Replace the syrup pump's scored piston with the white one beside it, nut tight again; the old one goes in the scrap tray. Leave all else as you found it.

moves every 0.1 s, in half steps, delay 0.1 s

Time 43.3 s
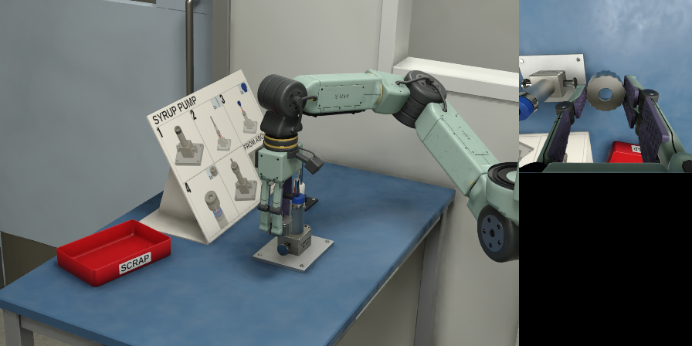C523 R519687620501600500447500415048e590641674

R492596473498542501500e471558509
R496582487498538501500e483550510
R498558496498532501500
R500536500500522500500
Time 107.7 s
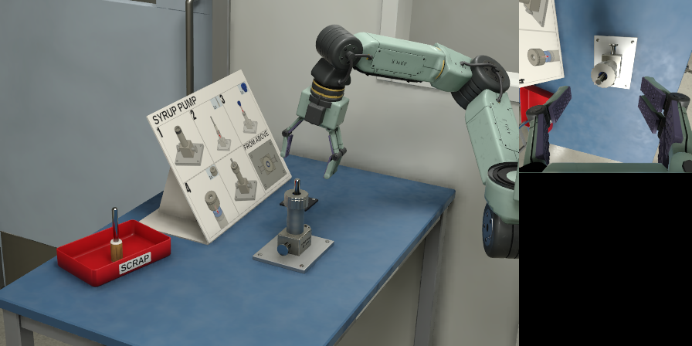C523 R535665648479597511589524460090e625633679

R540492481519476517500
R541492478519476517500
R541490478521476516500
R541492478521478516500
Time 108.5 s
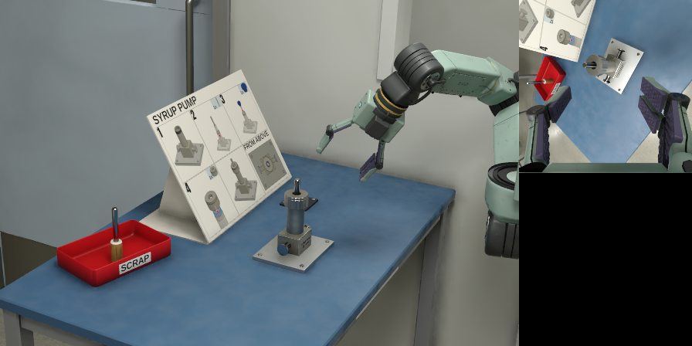C523 R551661640451583526586551499090e644640681

hold
hold
hold
hold
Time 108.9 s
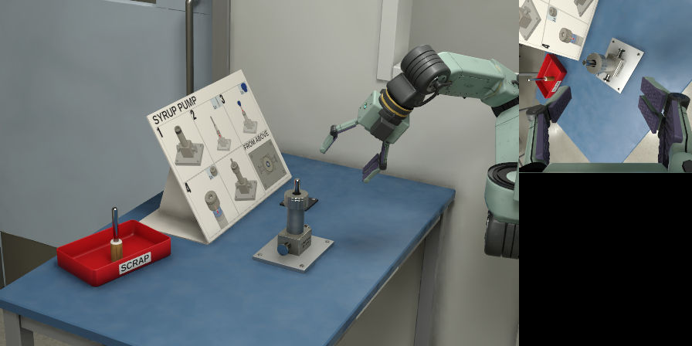C523 R552660639450582526585552501090e645641681

hold
hold
hold
hold
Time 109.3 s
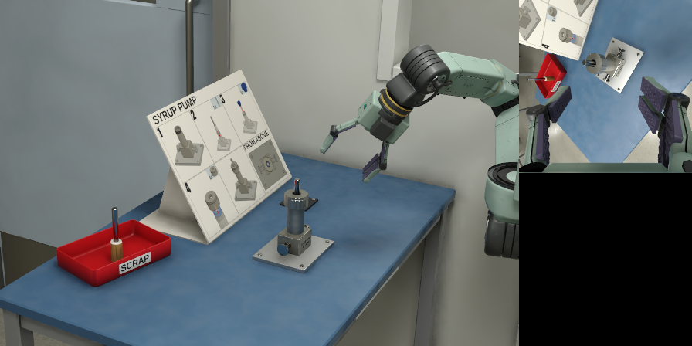C523 R552660639450583526585552501090e645641681

hold
hold
hold
hold
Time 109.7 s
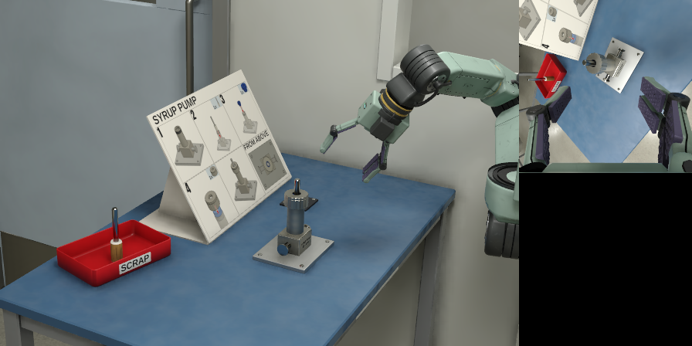C523 R552660639450583526585552501090e645641681

done
